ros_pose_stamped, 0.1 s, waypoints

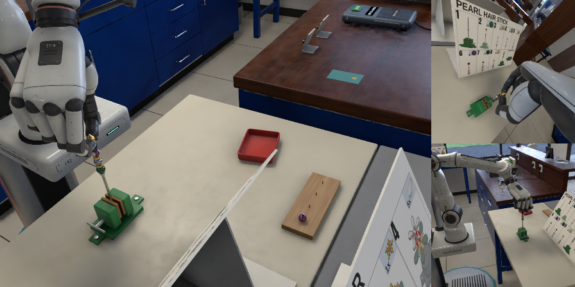R 496 -160 186, -2 1 -100, 58 -82 -2, 0, tips 25 51 154, 26 80 156, 9 62 95, -14 57 84, -30 57 76. Camera 992 -450 579, -49 62 -61, 82 57 -8
pose: {position: {x: 0.4961, y: -0.1596, z: 0.1856}, orientation: {x: -0.953, y: -0.304, z: 0.009, w: 0.007}}
gripper: {position: 0.0000}
thumb: {thumb_x: 0.0249, thumb_y: 0.0510, thumb_z: 0.1540}
index: {index_x: 0.0264, index_y: 0.0801, index_z: 0.1556}
middle: {middle_x: 0.0092, middle_y: 0.0617, middle_z: 0.0950}
ring: {ring_x: -0.0139, ring_y: 0.0575, ring_z: 0.0845}
little: {little_x: -0.0301, little_y: 0.0571, little_z: 0.0764}

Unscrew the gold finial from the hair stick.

pose: {position: {x: 0.4988, y: -0.1600, z: 0.1876}, orientation: {x: -0.864, y: -0.504, z: 0.000, w: 0.003}}
thumb: {thumb_x: 0.0252, thumb_y: 0.0555, thumb_z: 0.1519}
index: {index_x: 0.0273, index_y: 0.0748, index_z: 0.1534}
middle: {middle_x: 0.0092, middle_y: 0.0628, middle_z: 0.0900}
ring: {ring_x: -0.0144, ring_y: 0.0593, ring_z: 0.0802}
little: {little_x: -0.0303, little_y: 0.0587, little_z: 0.0724}
